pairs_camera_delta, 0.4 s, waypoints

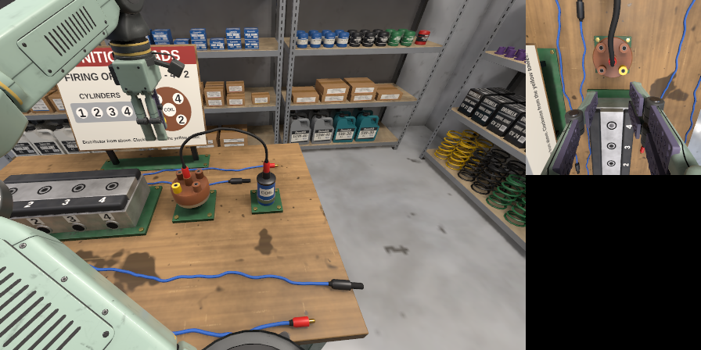R -240 -110 510, -1 75 66, 10 66 -75, 40. Base. Head -6 42. Camera 541, 0 -75 -66

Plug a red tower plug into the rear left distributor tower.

position x=+18 y=-34 z=+31 rotation rx=+0.5 ry=-17.6 rz=-17.2 | base forward=+0 left=+0 turn_left=+0.0
